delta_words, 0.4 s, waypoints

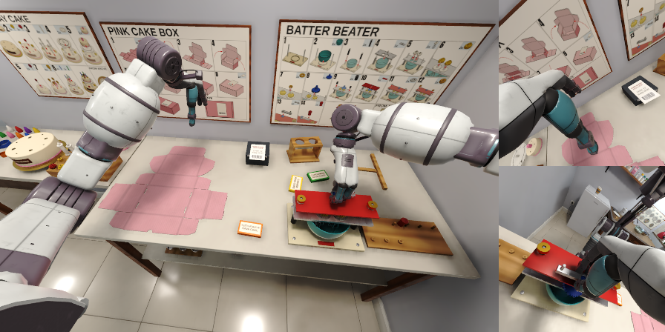R 303 556 392, -1 100 -1, -19 -1 -98, 13, tips 23 40 153, 33 72 154, 9 76 155. L -199 399 664, 0 100 0, -12 0 -99, 119, tips 21 13 152, 30 -130 154, 6 -130 154. Base. Camera 748, 0 73 68, 100 0 0

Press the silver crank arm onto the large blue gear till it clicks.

R down 10 near 2 tipnear 1 cw 1 close 13t501525491i498489496m499486494 L down 1 B500500500
